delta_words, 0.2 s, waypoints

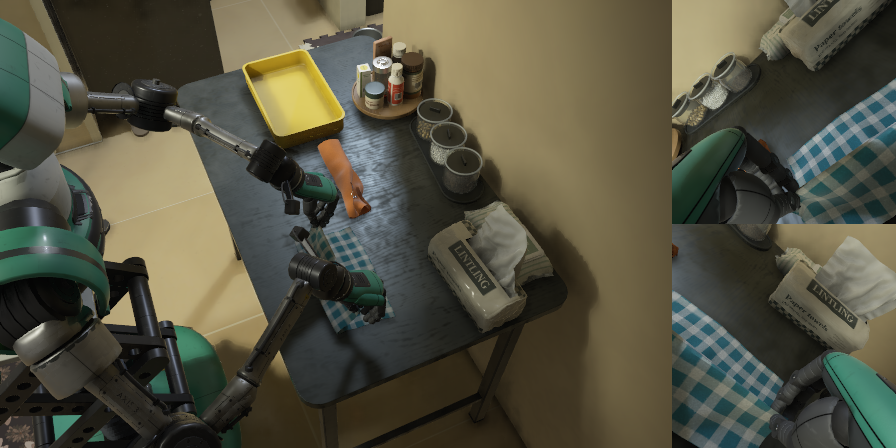R 18 1058 620, -7 100 -3, 90 8 42, 0, tips 16 42 122, 21 56 125, 4 57 124, -13 52 122, -28 54 109. L -59 1049 825, -7 100 -2, -94 -8 -34, 0, tips 16 -40 125, 21 -53 126, 4 -50 127, -13 -47 122, -28 -49 109. Base. Camera 1127, -2 79 61, 100 2 0

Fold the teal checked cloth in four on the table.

R right 14 down 11 away 5 tipaway 0 open 1t500507497i500495498m500498499r500500500 L right 16 down 14 away 8 tipaway 0t500482493i499511496m501507496r500499500l500499500 B500500500
